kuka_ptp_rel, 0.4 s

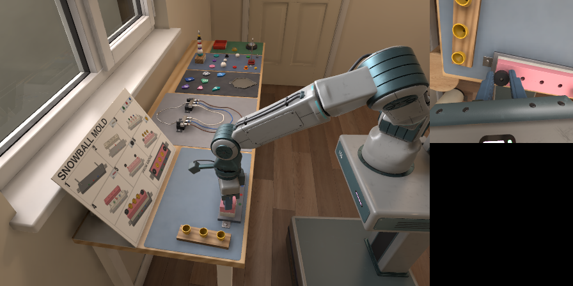R joints -51 48 -46 97 41 54 158, 568 184 72, 0 0 -100, 18 -98 0, 26. Torso joints 474. Base. Camera 556 713 740, 6 -76 -64, -100 -6 -3

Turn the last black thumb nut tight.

PTP_REL {A1 0.00, A2 -0.11, A3 0.05, A4 0.19, A5 0.12, A6 -0.31, A7 0.00}
GRIP(35.7)
